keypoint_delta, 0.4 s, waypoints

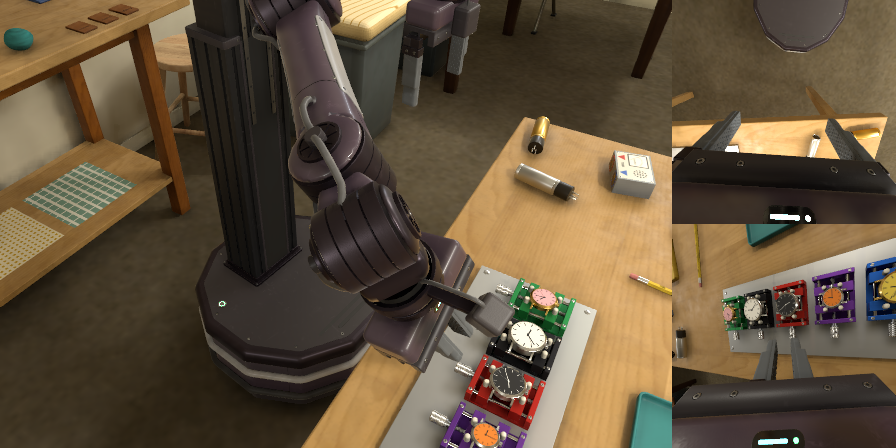R 121 460 339, 48 86 19, -47 43 -77, 17. L 139 369 720, 0 100 0, 63 0 78, 110. Camera 1344, 0 67 75, 100 0 0

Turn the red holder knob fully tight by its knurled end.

R501443499522480539476522464 L500500500500500500500500500
